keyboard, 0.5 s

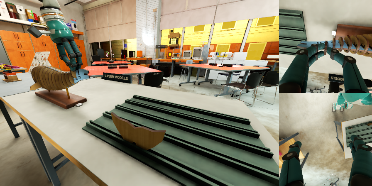R 368 -270 -171, 0 100 0, -75 0 66, 126, tips 0 -75 146, 12 74 147, -12 74 147. L -259 41 417, 15 99 8, -87 9 48, 2, tips 0 10 145, 12 -9 147, -12 -10 146. Base. Head 41 20. Camera 1063, 0 34 94, 100 0 0

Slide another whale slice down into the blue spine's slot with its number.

L> z23 thumb 0 13 1 index 0 -13 -1 middle 0 -12 0
